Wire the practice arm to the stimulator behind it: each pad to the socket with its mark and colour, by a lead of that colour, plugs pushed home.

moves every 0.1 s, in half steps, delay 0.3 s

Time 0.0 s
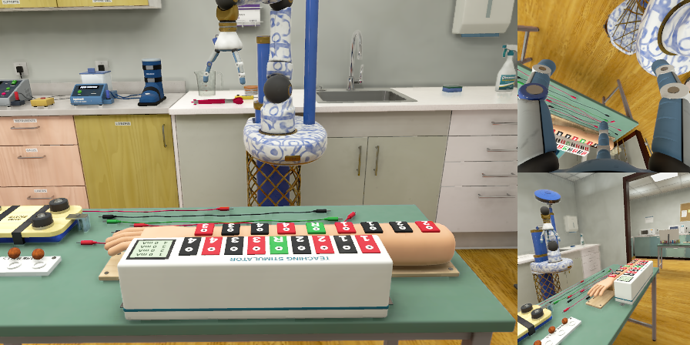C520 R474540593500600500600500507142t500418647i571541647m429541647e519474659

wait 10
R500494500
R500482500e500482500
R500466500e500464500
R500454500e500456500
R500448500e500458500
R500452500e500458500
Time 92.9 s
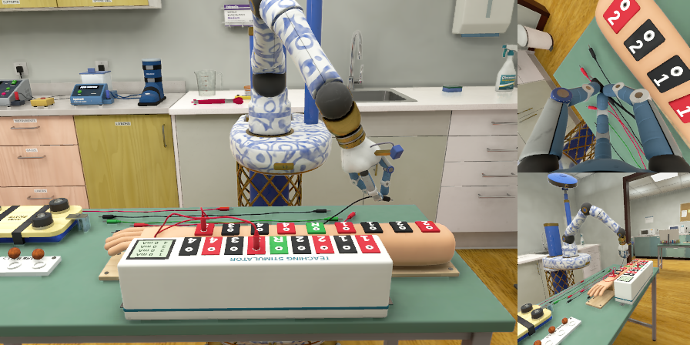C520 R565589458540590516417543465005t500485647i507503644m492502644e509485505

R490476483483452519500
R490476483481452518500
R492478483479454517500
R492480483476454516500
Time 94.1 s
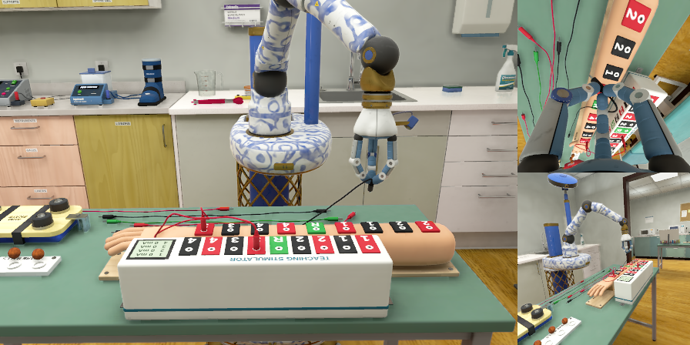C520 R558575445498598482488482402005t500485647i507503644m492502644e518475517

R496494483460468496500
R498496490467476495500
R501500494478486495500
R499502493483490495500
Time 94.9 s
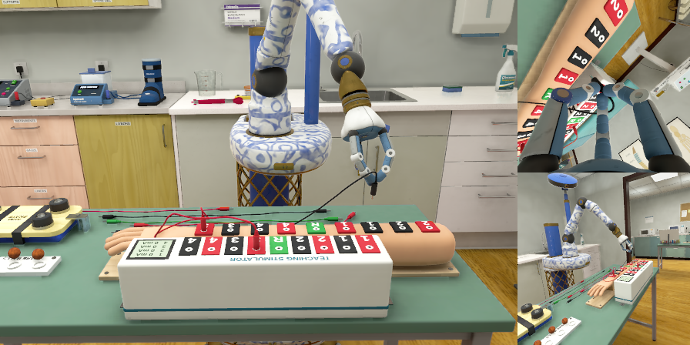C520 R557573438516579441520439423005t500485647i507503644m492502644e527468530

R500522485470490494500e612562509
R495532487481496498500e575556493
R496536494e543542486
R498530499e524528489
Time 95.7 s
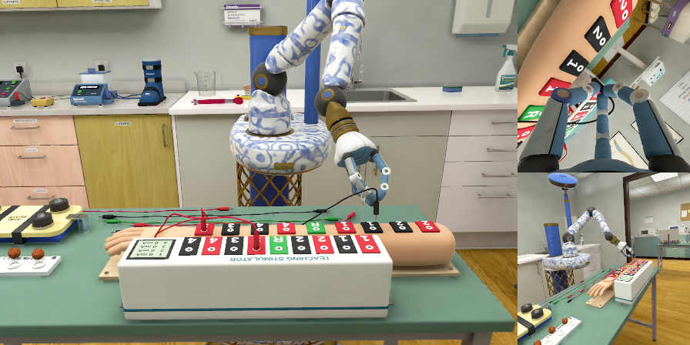C520 R558584436527566429523425439005t500485647i507503644m492502644e558483532

hold
Rt500496500i493497497m508498497
Ri488495492m513496492
hold
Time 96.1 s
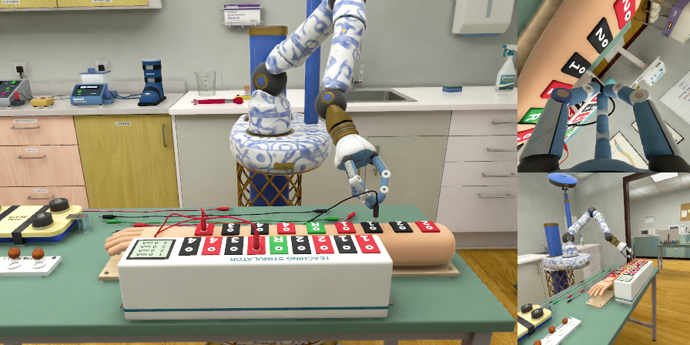C520 R558584436527566429523425439005t500485647i507503644m492502644e558483532

Rm512498493
Ri489498494m511500494
hold
hold
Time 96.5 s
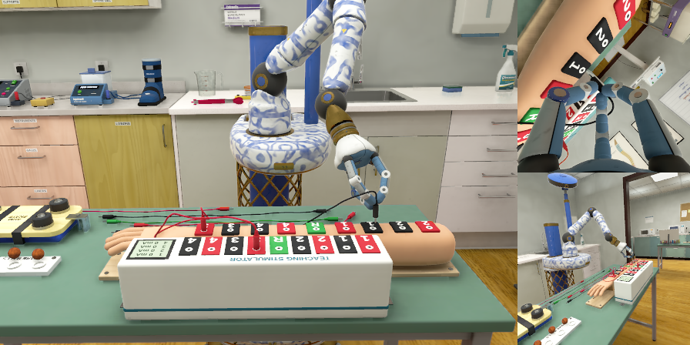C520 R558584436527566429523425439006t500481647i507501643m493499643e558483532

hold
hold
R498506510
R498512519
R497512512
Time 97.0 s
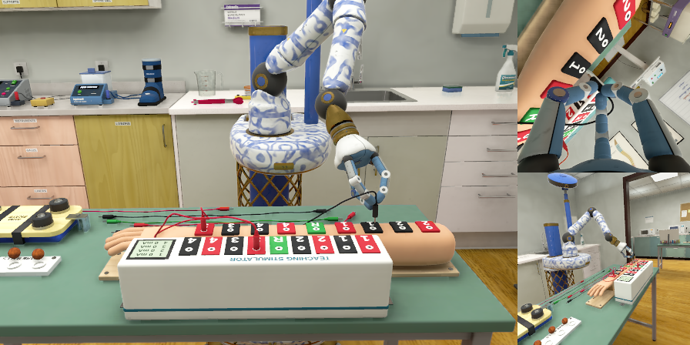C520 R558584436527566429523425439006t500481647i507501643m492499643e558483532

R496508498
R497508492
R499508491
R501508494
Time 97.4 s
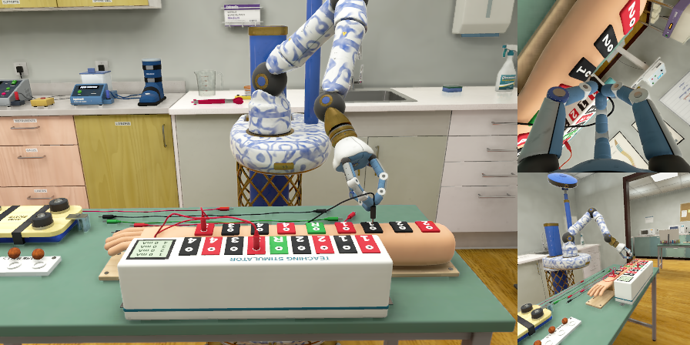C520 R557587438527566429523425439007t500481647i507501643m492499643e559484532

R502510496
R503506499
hold
hold
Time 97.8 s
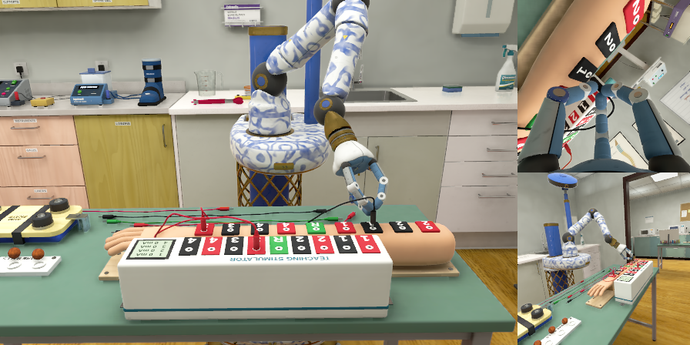C520 R557589437527566429523425439007t500481647i507501643m492500643e560486531

hold
R502506501512500503500
R502510501523500508500
R500508500525498508500
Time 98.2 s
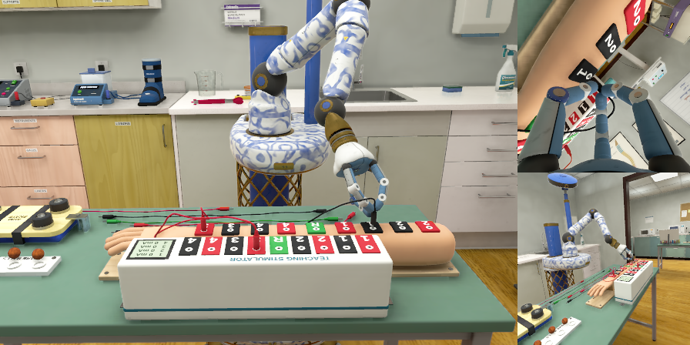C520 R557589437527566429523425439007t500481647i507501643m492500643e560486531

R500506500521498507500
R502508501521500507500
R502508501519500506500e444482474
R502508501519498506500i489495493m512494493e454490476
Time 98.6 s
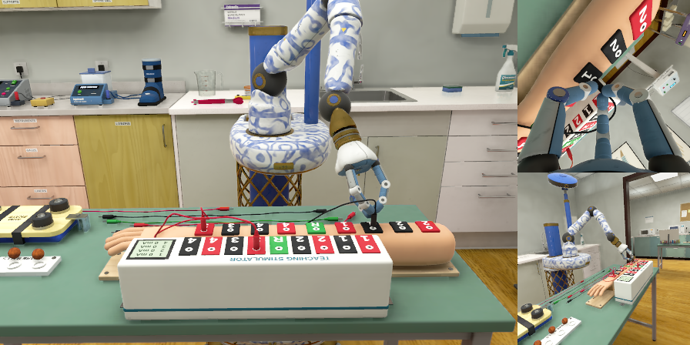C520 R557590437523577440527436428007t500481647i507502643m492503643e550480527

R503510499519500506500e473500482
R501514498518500508500e518518493
R500516500518500508500e547528503
R501514503513500506500
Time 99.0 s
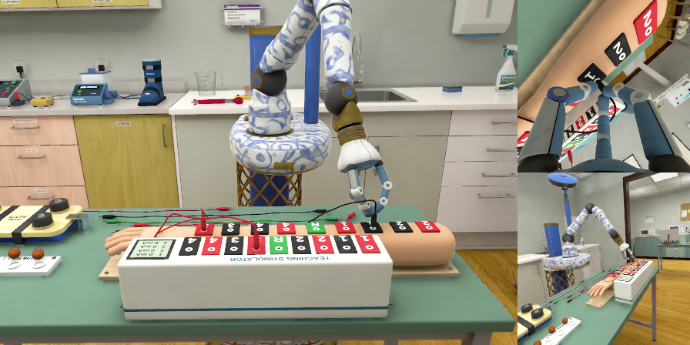C520 R557590437519585451530448420008t500481647i507503643m492504643e540477522

hold
hold
R500508504t500501500i496499498m505499498
R500506504t500499500i512508504m489507504
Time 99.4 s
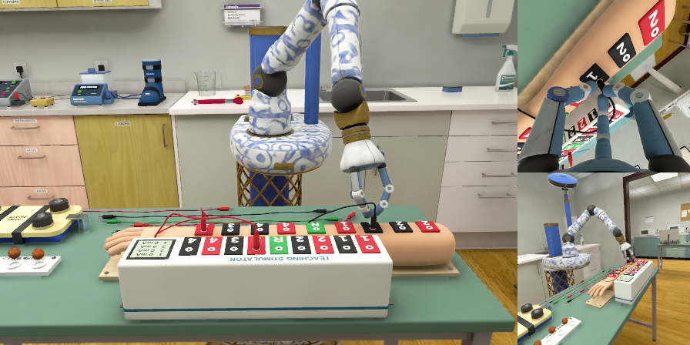C520 R557591436516588456532453417008t500481647i507503644m491504643e546481523

R500504504i514509504m488508504
R502500501i514509503m487508504
R500496500i504502501m496503501
R500494500i499499500m501499500
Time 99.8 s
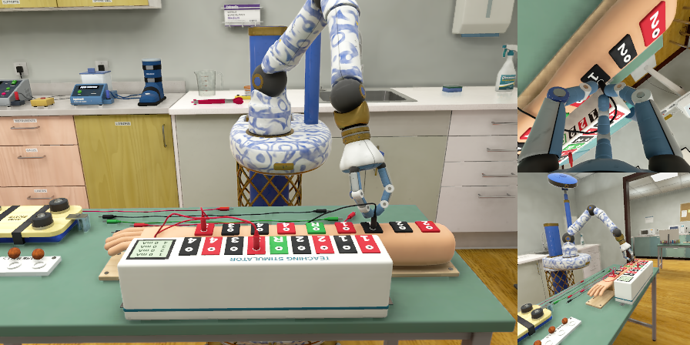C520 R557591437516589457532454417020t500480647i515509646m485509646e546481523

R500486500m503498499
R499476502i498499499
R499460502
R500448500
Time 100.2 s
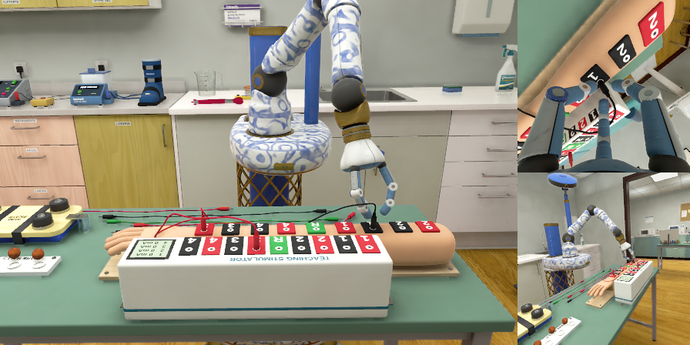C520 R558590437516589457532454417026t500480647i519511647m482511647e547480524

R500452500
R500462500
R500474500
R498484499
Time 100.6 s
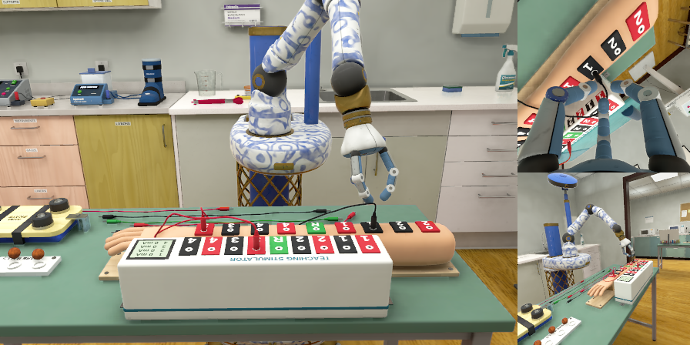C520 R558579437517589457532454417024t500480647i517510646m482510647e547477529

R500492500
hold
hold
hold
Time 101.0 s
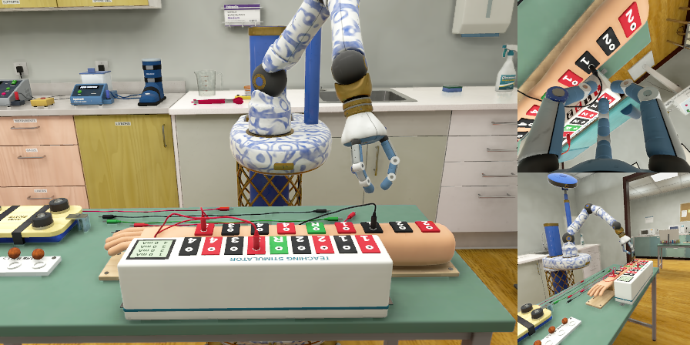C520 R557576437517589457532454417024t500480647i517510646m482510647e547476531

hold
R500496496498502499500
R500492489495504496500
R498486484493508491500
R495480476490512487500e486492496
R489474469485514485500e486492498
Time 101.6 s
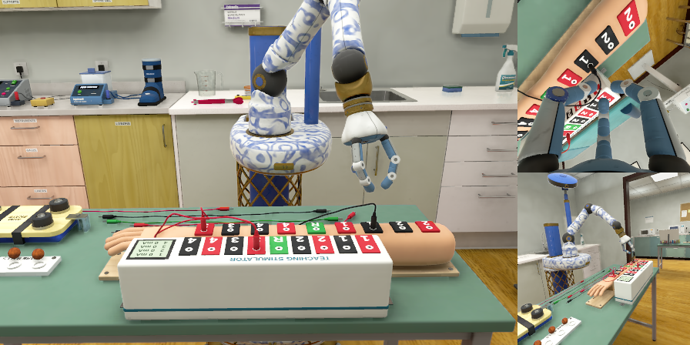C520 R558575435518588455529452417024t500480647i517510646m482510647e547476531

R484470462483518484500e481490498
R472464460481524483500e477488499
R460458457479530482500e472486499
R446456459478536484500e469484502
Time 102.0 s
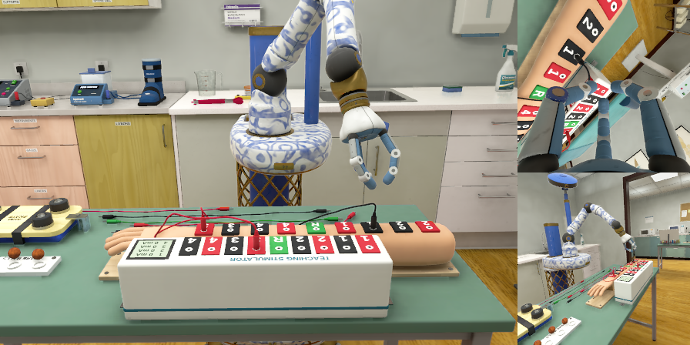C520 R555570429521581446515442420024t500480647i517510646m482510647e543474531

R434460465481542483500
R438468473486546481500e471486501
R450482485492548477500e476488500
R461494499499550471500e478490501
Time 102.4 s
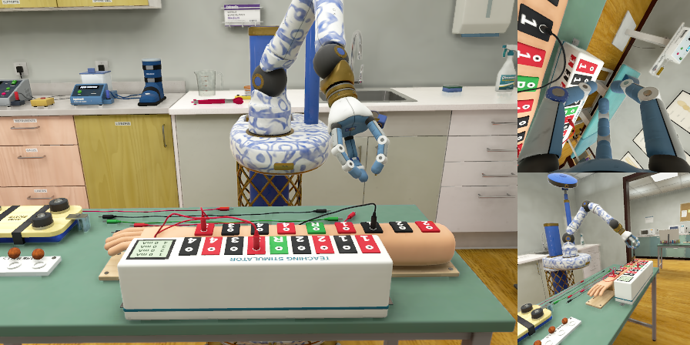C520 R542560420512569428483430430024t500480647i517510646m482510647e537471531

R469506511505554467500
R474516524511554465500e481492503
R482526538517554466500e481492503
R494532550525552463500e479492504
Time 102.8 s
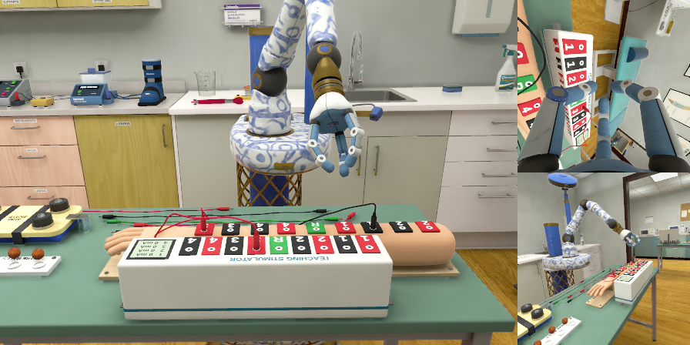C520 R534559420500568427448437442024t500480647i517510646m482510647e532468531

R507534560528548460500e477492503
R524536567533544458500e477492503
R541532572536540457500e477492503
R560524574538534453500e479492504
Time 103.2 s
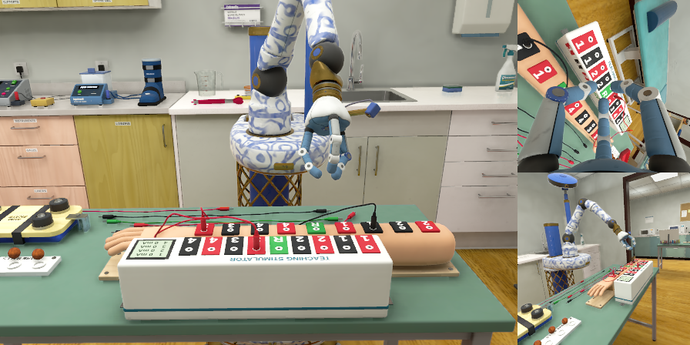C520 R532567431495580440415465460024t500480647i517510646m482510647e528467532

R571514572537528450500e481492505
R582502568535524450500e481492505
R587490561532522451500e481494505
R588476553530518450500e482494505
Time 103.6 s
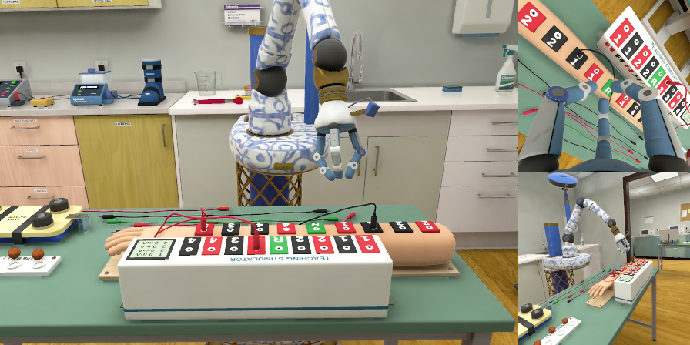C520 R545572447512592463402505480024t500480647i517510646m482510647e524465533

R588466544526514450500e485494504
R583460536522510455500e488496503
R574458530518508458500e488498503
R563456521515508461500
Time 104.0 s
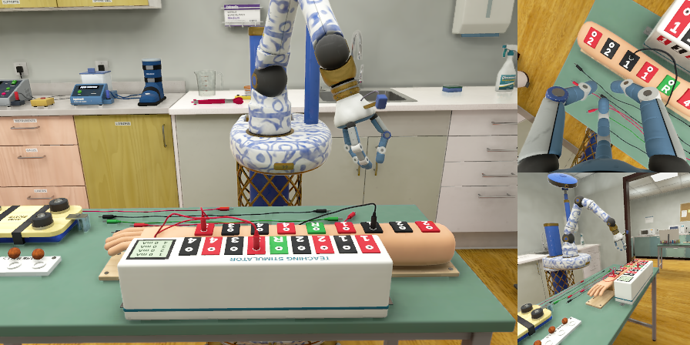C520 R565568460541589479409542498024t500480647i517510646m482510647e521463535

R552456516512508466500
R541462511509506473500
R532470507507504479500
R521478502504502485500
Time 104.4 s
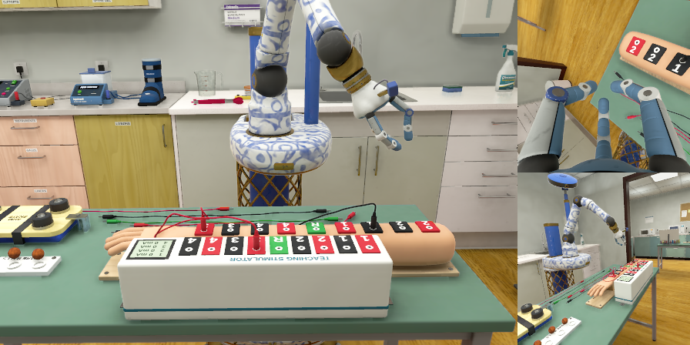C520 R580558465563576485424565509024t500480647i517510646m482510647e518463536

R511488500502502490500
hold
hold
R499502502
